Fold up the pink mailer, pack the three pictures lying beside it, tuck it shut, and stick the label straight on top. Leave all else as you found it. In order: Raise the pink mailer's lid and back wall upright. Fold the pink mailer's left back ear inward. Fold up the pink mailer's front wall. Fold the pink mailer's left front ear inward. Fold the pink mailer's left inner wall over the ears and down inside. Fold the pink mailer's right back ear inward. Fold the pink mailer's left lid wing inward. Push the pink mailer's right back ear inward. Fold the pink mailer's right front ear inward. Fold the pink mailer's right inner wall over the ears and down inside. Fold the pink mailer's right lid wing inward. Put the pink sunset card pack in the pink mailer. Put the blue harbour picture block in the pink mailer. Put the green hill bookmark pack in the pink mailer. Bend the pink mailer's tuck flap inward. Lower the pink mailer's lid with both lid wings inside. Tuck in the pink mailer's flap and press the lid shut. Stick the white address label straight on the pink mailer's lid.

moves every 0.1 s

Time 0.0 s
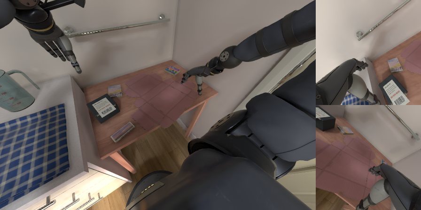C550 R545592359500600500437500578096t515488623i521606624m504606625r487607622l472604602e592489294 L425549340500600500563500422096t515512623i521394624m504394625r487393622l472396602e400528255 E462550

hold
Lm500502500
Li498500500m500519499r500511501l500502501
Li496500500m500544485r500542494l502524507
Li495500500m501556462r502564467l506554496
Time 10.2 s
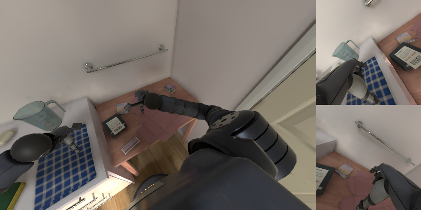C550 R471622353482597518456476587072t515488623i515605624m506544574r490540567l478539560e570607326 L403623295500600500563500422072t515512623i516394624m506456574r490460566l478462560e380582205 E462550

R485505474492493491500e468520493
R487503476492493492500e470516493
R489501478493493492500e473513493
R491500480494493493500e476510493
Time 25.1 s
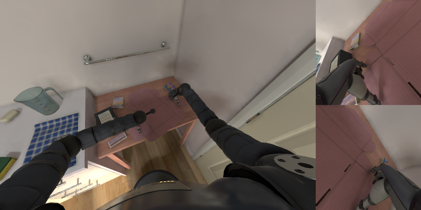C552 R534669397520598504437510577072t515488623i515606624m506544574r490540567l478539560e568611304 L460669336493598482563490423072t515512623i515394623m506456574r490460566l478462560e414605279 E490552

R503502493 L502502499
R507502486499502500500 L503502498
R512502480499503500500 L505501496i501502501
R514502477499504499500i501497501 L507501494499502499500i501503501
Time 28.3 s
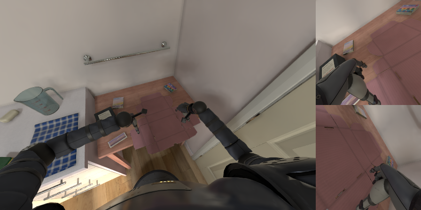C552 R544663355518598509431506572071t515488623i516605624m506544574r490540567l478539560e598620269 L465656331523597490541481411072t515512623i515395624m506456574r490460566l478462560e396600268 E490552

R481501481502484501500 L493492507502497482500
R481499481502483501500 L493492506502497482500
R481500480502483501500 L493492506503497483500
R482501481502483501500 L493492506503496483500
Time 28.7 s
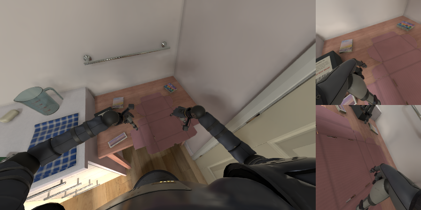C552 R535663346514598516415503552072t515488623i516605624m506544574r490540567l478539560e602618268 L463652334548587495539474412072t515512623i515395624m506456574r490460566l478462560e389599260 E490552

R481500482502483501500 L493493506502496482500
R481500482502484500500 L493493507503497482500
R481500481502484501500 L493493507503497483500
R481501481502483501500 L493493506502497483500e490494489
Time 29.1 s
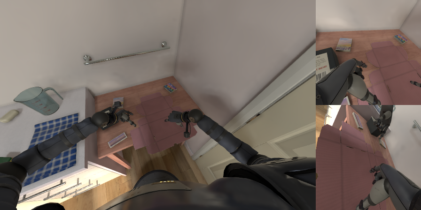C552 R528663339509597522405502532072t515488623i516605624m506544574r490540567l478539560e604617268 L461649337568574501536468412072t515512623i515395624m506456574r490460566l478462560e384598252 E490552

R482503482502483501500 L495493506502497482500
R485507485501486501500 L495493507503497484500
R490514490500491500500 L495495505502497487500
R495518495500496500500e494505496 L497497503501498491500
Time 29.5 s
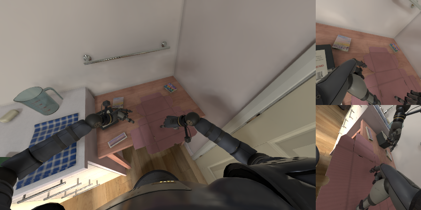C552 R520666331502597525400500508072t515488623i516605624m506544574r490540567l478539560e604617269 L458645340585553508531463412072t515512623i515395624m506456574r490460566l478462560e382596248 E490552

R499516499 L499498501501499495500
R500511499
R501507499 L500500500
hold
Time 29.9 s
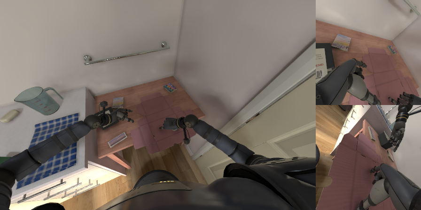C552 R519670331501596526400499507073t514487623i514605623m506544574r490540567l478539560e602618268 L458644341587549509530463412072t515512623i515395624m506456574r490460566l478462560e381596249 E490552

hold
Rt502502501
Ri502501500
Rt503502501
Rt503502501 L500501502
hold
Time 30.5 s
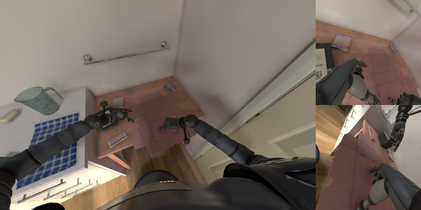C552 R519670331501596526400499507072t514487623i515605624m506544574r490540567l478539560e602618268 L458644341587549509530463412072t515512623i515395624m506456574r490460566l478462560e381596248 E490552

Rt503502501
hold
Rt503503501i502500500
Rt504503501i503499500
R501507500501500500500
R501507499504500501500i502497501
R502507498508500503500i502496502
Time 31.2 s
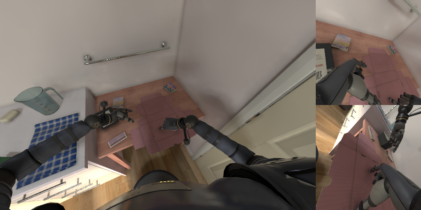C552 R519670331501596530400498507073t515486622i516605623m506544574r490540567l478539560e603618267 L458644341587549509530463412072t515512623i515395624m506456574r490460566l478462560e382596248 E490552

R503507497511500505500t504505502i502494502
R503508497512500505500i501493502
R503508498512500505500t504506502i501492502
R503508498512500506500i501492502 L500504503
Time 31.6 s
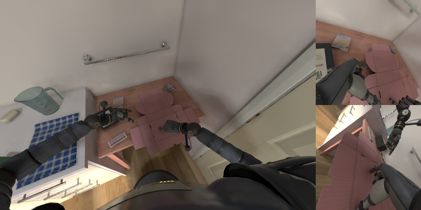C552 R519670331493588546401489506073t514485622i516604624m506544574r490540567l478539560e606617259 L458644341587549509530463412072t515512623i515395624m506456574r490460566l478462560e382596249 E490552

R504508498512499506500t504507503i501491503 L500510506
R503509499511500505500i501490503 L501516509
R502509500509500504500t505508503i502489503 L502521511
R502508501506500503500 L507519513
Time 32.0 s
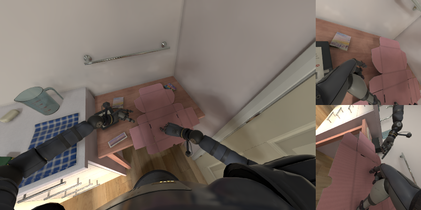C552 R520670331487578561402481503072t514486622i515602625m506544574r490540567l478539560e608616253 L458650344587549509530463412072t515512623i515395624m506456574r490460566l478462560e384598252 E490552

Rt506509503i502489502 L517512515
L525506515
Rt506509503 L528503514
L528501513
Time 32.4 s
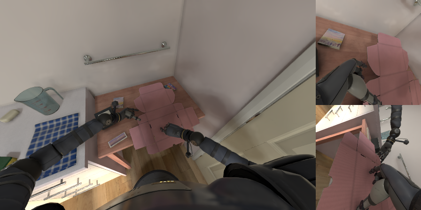C552 R520669330486577563402479503071t514486622i515601625m506544574r490540567l478539560e608616252 L468653350587549509530463412072t515512623i515395624m506456574r490460566l478462560e392604258 E490552

Rt506510503 L526499511e517508514
Rt507510503 L522498510
L520497508
Rt504512504i503493502 L516497505
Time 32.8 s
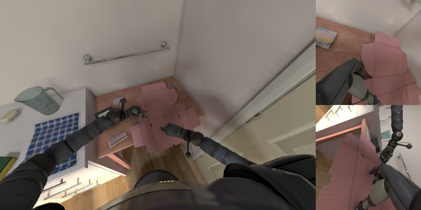C552 R520669331486576563402479503071t518484622i513598625m506544574r490540567l478539560e609616252 L477652354587549510531463412072t515512623i514393623m506456574r490460566l478462560e398607263 E490552

Rt503513504i504493502 Li502502501
Rt502514504
Rt501514504i505493502 Li502502501
Rt501514504
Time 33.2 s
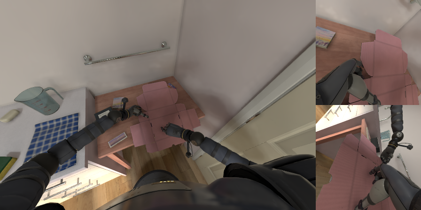C552 R520669331486576563402479504070t518485622i513598625m506544574r490540567l478539560e609616252 L479652354587549510531463413072t515512623i515394623m506456574r490460566l478462560e399608263 E490552

Rt500515504i506493502
Li501502500
Rt499516504 Li501503501
Ri507493502 Li501504501
Rt499516504 Li501504502
Rt499516504 Li501505502
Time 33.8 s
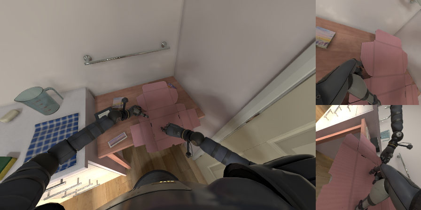C552 R520669331486576563402478504070t517486623i515598625m506544574r490540567l478539560e609616251 L478652354587549510531463413070t515512623i515397624m506456574r490460566l478462560e399608263 E490552

Rt498517504 Li501506502
hold
Rt497517504 Li501504501
Rt497518504i507493502
hold
Rt497518504
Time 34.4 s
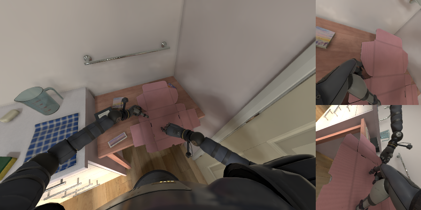C552 R520669331485576563403478504067t515489623i516598626m506544574r490540567l478539560e609616251 L479652354587549510531463412068t515512623i516402626m506456574r490460566l478462560e399608263 E490552

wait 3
Rt499514503
hold
hold
Rt500513503 Li500501500
Rt500512503i505493502
Li500501500
Rt501511503
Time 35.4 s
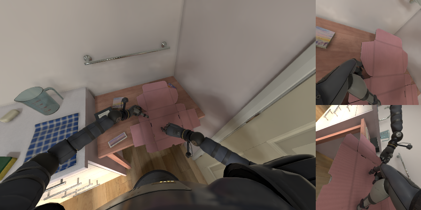C552 R520669331485576563403478504066t514490624i516597626m506544574r490540567l478539560e609616251 L479652354587549510531463412068t515512623i515403626m506456574r490460566l478462560e399608263 E490552

hold
Ri505495501 Li500501500
Rt502510503 Li500502501
Ri505496501
hold
Rt503509502 Li501502500
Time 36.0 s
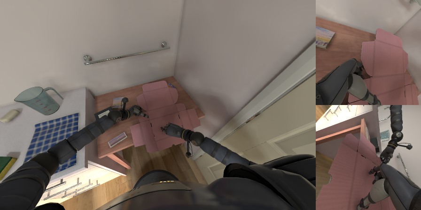C552 R520669331485576563403478504066t514490624i516598626m506544574r490540567l478539560e609616252 L479652354587549509531463412067t515512623i515404626m506456574r490460566l478462560e399608263 E490552

Li501501500
R499509503495499497500t503508502 L503497499501500500500i501500500
R499508504490499495500 L504493497503500499500i501499500
R498508505486498493500 L504495497505500499500i501499500
